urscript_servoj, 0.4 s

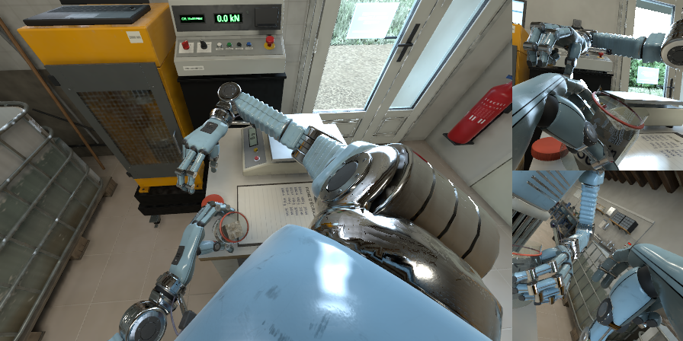R joints 28 49 -10 77 119 -104 -87, 404 -211 168, -6 32 -94, -27 91 33, 99, tips 16 31 129, 26 146 128, 7 146 127, -10 63 72, -20 60 62. L joints 24 35 -72 111 75 1 -1, 270 -170 88, -35 -72 -61, -64 65 -40, 79, tips 16 -40 128, 25 -136 128, 6 -135 128, -11 -132 123, -28 -134 107. Torso joints 498. Camera 74 -59 583, 42 -49 -76, -76 -65 0
servoj([0.4921, 0.8527, -0.1664, 1.3399, 2.0764, -1.8067, -1.5242]) # right
rq_move(22) # right
set_thumb([0.016, 0.031, 0.129]) # right
set_index([0.026, 0.146, 0.128]) # right
set_middle([0.007, 0.146, 0.127]) # right
set_ring([-0.010, 0.063, 0.072]) # right
set_little([-0.020, 0.060, 0.062]) # right
servoj([0.4105, 0.6160, -1.2561, 1.9396, 1.3159, 0.0180, -0.0161]) # left
rq_move(69) # left
set_thumb([0.016, -0.040, 0.128]) # left
set_index([0.025, -0.136, 0.128]) # left
set_middle([0.006, -0.135, 0.128]) # left
set_ring([-0.011, -0.132, 0.123]) # left
set_little([-0.028, -0.134, 0.107]) # left
set_torso([0.498])

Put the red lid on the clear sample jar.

servoj([0.5867, 0.8454, -0.3792, 1.2703, 1.8987, -1.8142, -1.7002]) # right
set_thumb([0.017, 0.032, 0.129]) # right
set_middle([0.006, 0.147, 0.127]) # right
set_ring([-0.010, 0.063, 0.071]) # right
set_little([-0.020, 0.061, 0.062]) # right
servoj([0.4105, 0.4638, -1.2262, 1.8594, 1.4205, -0.1805, 0.0839]) # left
rq_move(104) # left
set_thumb([0.016, -0.056, 0.129]) # left
set_index([0.025, -0.118, 0.130]) # left
set_middle([0.005, -0.126, 0.128]) # left
set_ring([-0.011, -0.128, 0.123]) # left
